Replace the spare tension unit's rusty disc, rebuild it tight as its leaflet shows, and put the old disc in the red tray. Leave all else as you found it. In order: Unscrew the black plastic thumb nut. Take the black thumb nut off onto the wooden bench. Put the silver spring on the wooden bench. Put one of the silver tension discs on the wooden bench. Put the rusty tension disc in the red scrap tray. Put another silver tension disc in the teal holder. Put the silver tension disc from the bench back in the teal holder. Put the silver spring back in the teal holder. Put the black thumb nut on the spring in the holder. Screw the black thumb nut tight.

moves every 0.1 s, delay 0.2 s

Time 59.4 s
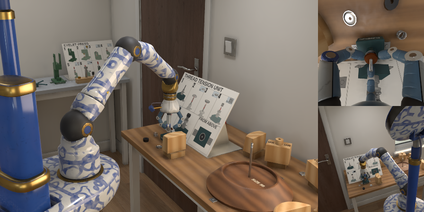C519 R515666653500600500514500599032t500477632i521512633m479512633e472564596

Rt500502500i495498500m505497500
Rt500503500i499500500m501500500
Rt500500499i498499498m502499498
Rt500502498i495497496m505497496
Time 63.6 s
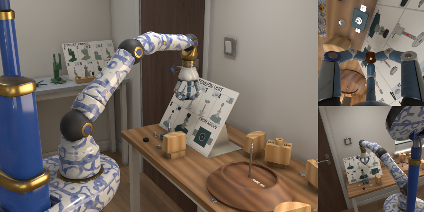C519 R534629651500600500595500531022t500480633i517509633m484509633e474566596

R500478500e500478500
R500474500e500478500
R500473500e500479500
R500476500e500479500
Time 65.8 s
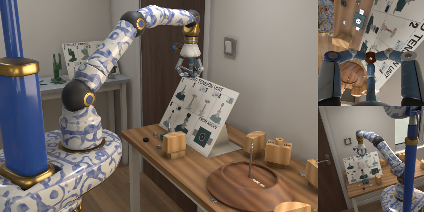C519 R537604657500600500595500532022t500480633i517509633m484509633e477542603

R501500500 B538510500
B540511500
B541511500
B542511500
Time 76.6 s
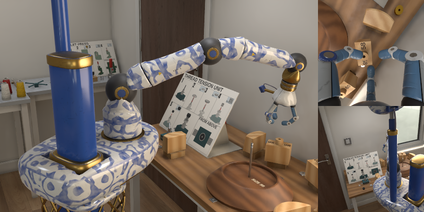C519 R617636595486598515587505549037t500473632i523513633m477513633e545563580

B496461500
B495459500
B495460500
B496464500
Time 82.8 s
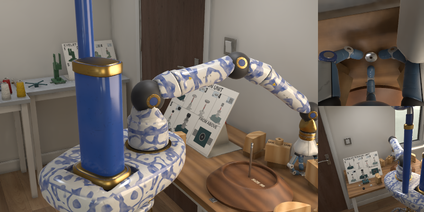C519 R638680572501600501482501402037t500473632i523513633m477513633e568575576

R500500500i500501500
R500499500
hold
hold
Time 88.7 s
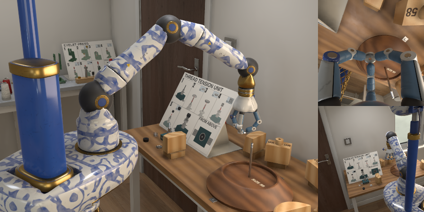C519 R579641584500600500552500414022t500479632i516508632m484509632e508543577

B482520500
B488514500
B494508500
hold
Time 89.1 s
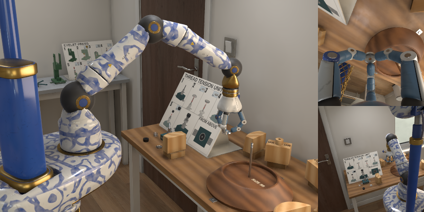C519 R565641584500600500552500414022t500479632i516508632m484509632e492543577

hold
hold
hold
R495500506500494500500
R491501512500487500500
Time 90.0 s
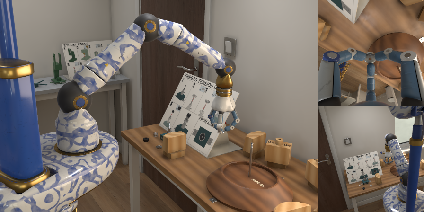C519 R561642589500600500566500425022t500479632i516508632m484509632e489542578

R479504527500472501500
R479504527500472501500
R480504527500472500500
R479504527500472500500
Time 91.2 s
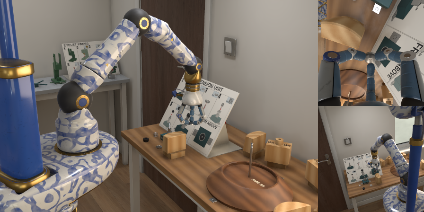C519 R535647625500600500591500541022t500479632i516508633m483509632e480539586

R479505527500472500500
R479505527500471500500
R479505527500472500500
R479506526500473500500
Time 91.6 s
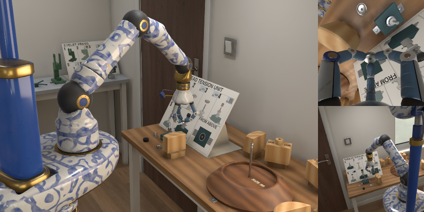C519 R526650637500600500566500575022t500479632i516508633m483509632e479540590

R481506525501474500500
R483507523501476500500
R488508516500483500500
R493509508500491500500
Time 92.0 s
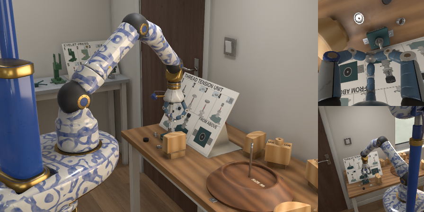C519 R518652648500600500530500595022t500479632i516508633m483509632e479543594

R497506503
hold
hold
R501500500500500500500
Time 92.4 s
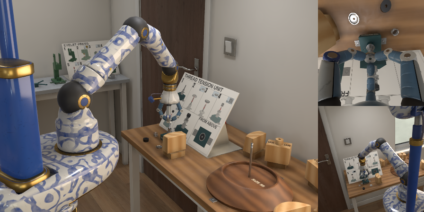C519 R514656653500600500514500599022t500479632i516508633m483509632e479546597

hold
hold
hold
R501500501
R501502501
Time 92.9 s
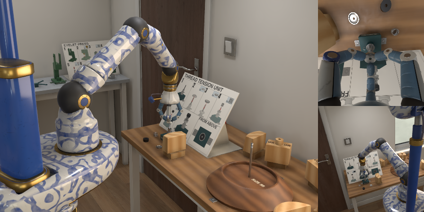C519 R515656653500600500514500599022t500479632i516508633m483509632e479547597

R500503500
R500503499
R500503500
R500502500
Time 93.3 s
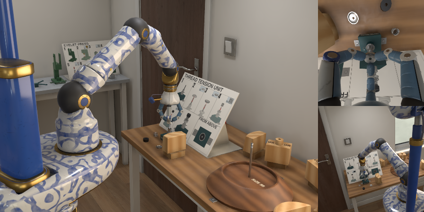C519 R515657653500600500514500599022t500479632i516508633m483509632e479547597

R500502500
R500503500
R500504500
R500505500
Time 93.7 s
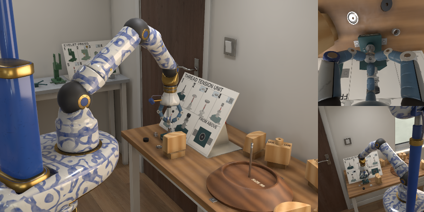C519 R515658653500600500514500599022t500479632i516508633m483509632e479548598

R500505500
R500505500
R500505500
R500505500
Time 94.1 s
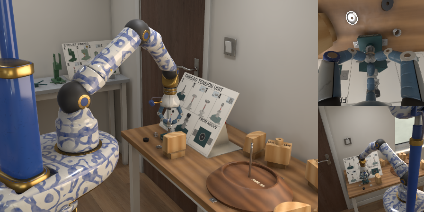C519 R515660653500600500514500599022t500479632i516508633m483509632e480549598

R500505500
R500505500
R500505500
R500504500
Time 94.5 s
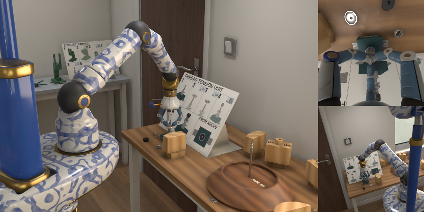C519 R515662653500600500514500599022t500479632i516508633m483509632e480550599

R500504500
R500504499i496497498m503498499
R500503499
hold
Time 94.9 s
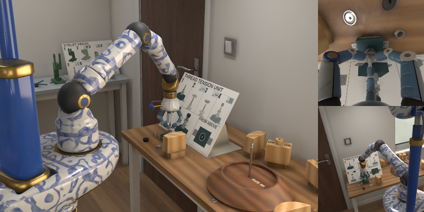C519 R515664653500600500514500599022t500479632i516508633m483509632e481551599

hold
R500500500
hold
Rt500503498i497498497m502498498
R500500500500499500500t500501499i499499499m501499499
Rt500499500i501500500m499500500
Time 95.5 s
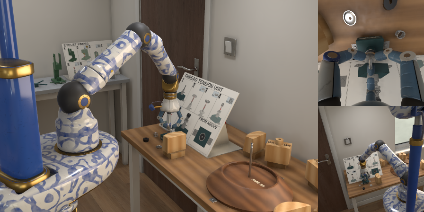C519 R515665653500600500514500599022t500479632i516508633m483509633e481552600

R500499500500498500500t500498500i501501500m499501500
Rt500497500i502501500m498501500
R500499500500498500500t500494500i507504500m495504500
R500498500i507505500m494504500
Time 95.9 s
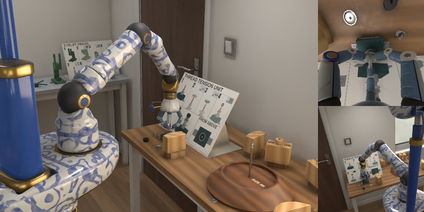C519 R515665653500600500512500599023t500478632i516508633m483509633e481552599

R500489500500500500500
R499478500500502500500m497502500
R498472498500502500500
R497474495500503500500
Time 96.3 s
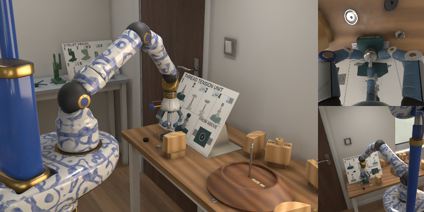C519 R515663653500600500510500599037t500473632i523513633m478513633e481551599

R493483488500508500500
R487492479499513500500
R483498474499516501500
R481503472500517501500
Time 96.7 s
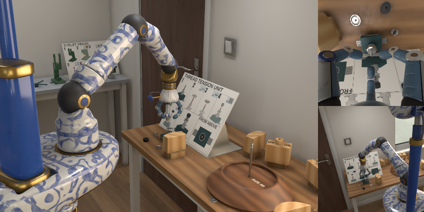C519 R513653651500600500517500598039t500472632i524514633m476514633e477543595

R483508475500516500500
R486514479499513500500
R491523485499508501500
R494531490
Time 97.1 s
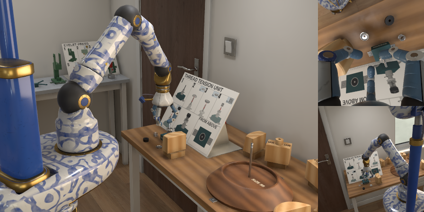C519 R505654640500600501540499592039t500472632i524514633m476514633e472536591

R497535495
R498534498
R499529500
R500522500
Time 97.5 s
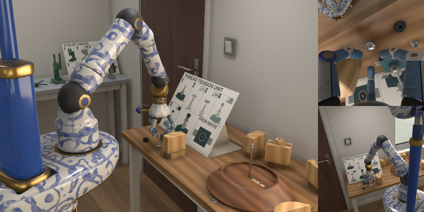C519 R502667635499600500547501588039t500472632i524514633m476514633e474540594

R500512500
hold
hold
hold
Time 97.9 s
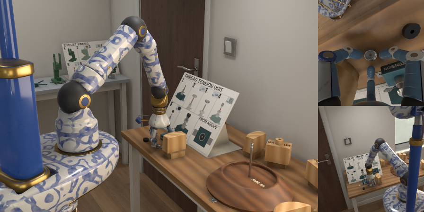C519 R502676635499600500547501589039t500472632i524514633m476514633e477546598

hold
R501502499
R501504498
R501505499
R500505499
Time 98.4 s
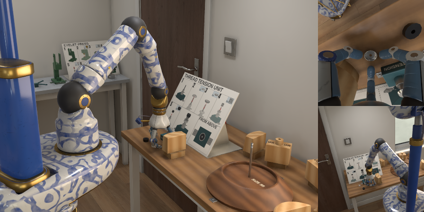C519 R502677635499600500547500589039t500472632i524514633m476514633e477547599

R500505500
R500505500
R500504500
R500503500
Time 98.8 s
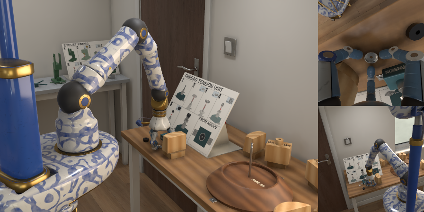C519 R502679635499600500546501589039t500472632i524514633m476514633e478548599

R500502500
R500502500
R500500500
hold
hold
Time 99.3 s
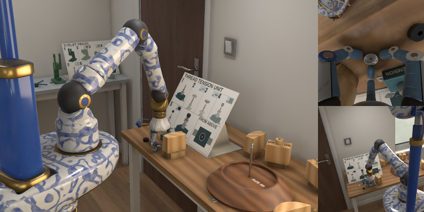C519 R502680635499600500546500589039t500472632i524513633m476514632e478549600

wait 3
R500500499t500506500i496498500m504498500
hold
Rt500505500i496497500m504498500
Rt500503500i496497500m504497500
Ri496498500m504497500
Rt500503500i495498500m504497500
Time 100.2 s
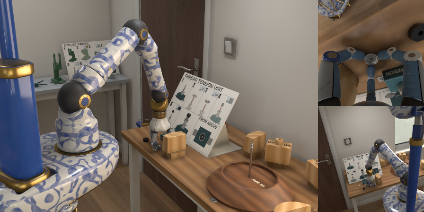C519 R502680635499600500546500589030t500478632i520512633m480512632e478549600

Rt500499500i499500500m501500500
Rt500501499i497498498m503499498
Rt500502498i496497497m504498497
Rt500503498i495497497m505497497
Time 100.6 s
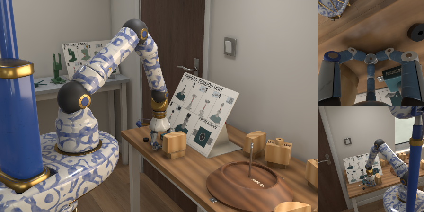C519 R502680635499600500546500589025t500479632i518510633m482510633e478549600

hold
hold
R500494500
R500485500
R500475500
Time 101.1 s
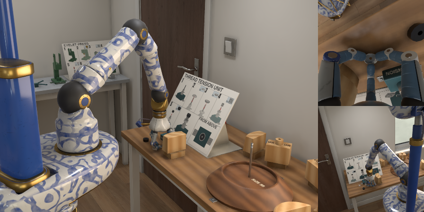C519 R502680635499600500546500589023t500480631i517509632m483509632e478549600

R500468500
R501461502
R502458504500499500500
R506464510500496500500
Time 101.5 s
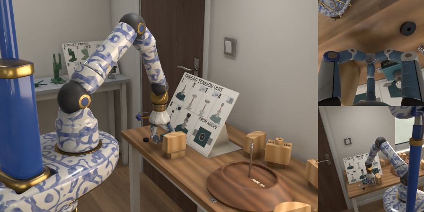C519 R502670635500600500547500589023t500480632i517509632m483509632e475542596

R510474516500492500500
R515485523500488500500
R517493526500485500500
R518498528500484500500
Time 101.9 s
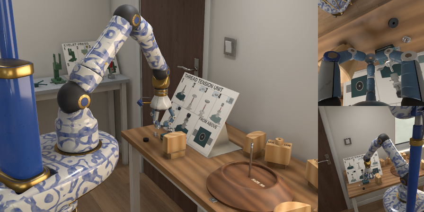C519 R505655638500600500541500591023t500480632i517509632m483509632e472536591

R517500527500485500500
R513505519500489500500
R507508511500493500500
R503506505
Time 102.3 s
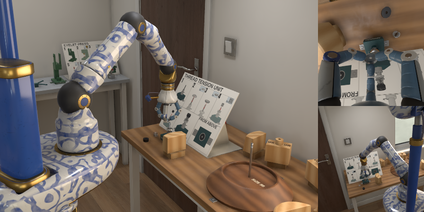C519 R513653650500600500519500598023t500480632i516509632m483509632e477543595

hold
R500500500501500499500
hold
hold
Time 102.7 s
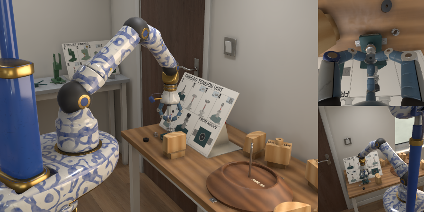C519 R515656653499600499513501599023t500480632i516509632m483509632e479547597

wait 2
R500500500
hold
R500501500
R500501500
R500502500
R500502500
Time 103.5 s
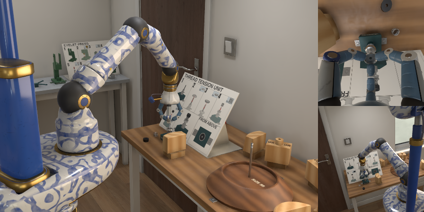C519 R515656653500600500513500599023t500480632i516509632m483509632e479547597

R500502500
R500503500
R500504500
R500505500
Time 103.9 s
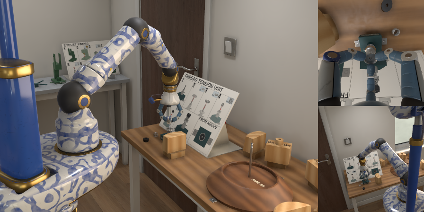C519 R515657653500600500513500599023t500480632i516509632m483509632e479547597

R500505500i497497498m503497498
R500504500
R500504500
R500504500
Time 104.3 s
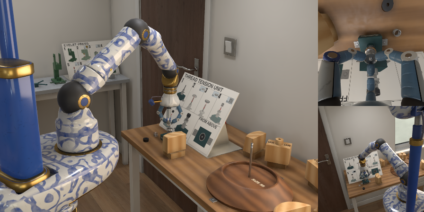C519 R515659653500600500513500599023t500480632i516509632m483509632e480548598

R500505500
R500505500
R500505500
R500504500
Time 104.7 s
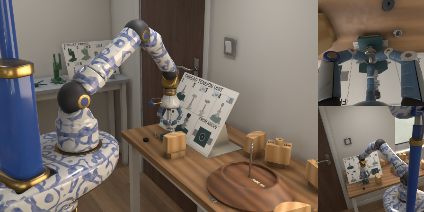C519 R515661653500600500513500599023t500479632i517508632m483509632e480549599

R500504500
R500503499
R500502499
R500501500
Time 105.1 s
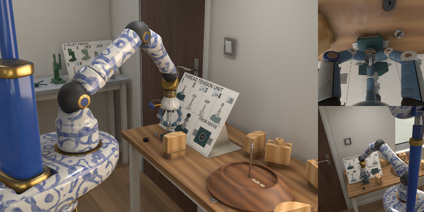C519 R515663653500600500513500599023t500479632i517508632m483509632e480551599

hold
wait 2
Rt500502499i499499499m502499499
R500500500500499500500t500501500i499500500m501500500
R500499500500498500500t500499500i501501500m499500500
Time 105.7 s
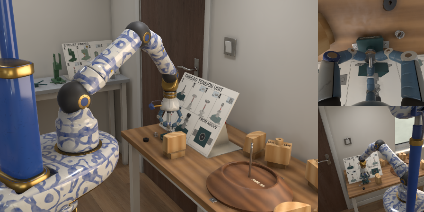C519 R515664653500600500513500599023t500479632i517508632m483509632e480551599

R500499500500498500500t500498500i502501500m498501500
Rt500497500i503501500m497501500
R500498500500499500500t500494500i506504500m494504500
R500488500500500500500
